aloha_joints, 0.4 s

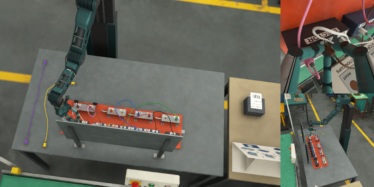R joints 17 32 60 2 -90 -74, 596 -50 97, 38 56 -74, 38 63 67, 23, tips 0 -16 151, 19 11 153, -19 11 153. Torso joints 825. Base. Camera 1131 301 1927, -39 2 -92, -10 99 6
[0.288, 0.566, 1.040, 0.034, -1.569, -1.297, 0.16, 0.000, -0.016, 0.151, 0.019, 0.011, 0.153, -0.019, 0.011, 0.153, 0.825, 0.000, 0.000, 0.000]

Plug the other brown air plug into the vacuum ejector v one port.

[0.232, 0.606, 1.016, -0.071, -1.629, -1.250, 0.19, 0.000, -0.025, 0.153, 0.019, 0.011, 0.153, -0.019, 0.011, 0.153, 0.825, 0.000, 0.000, 0.000]
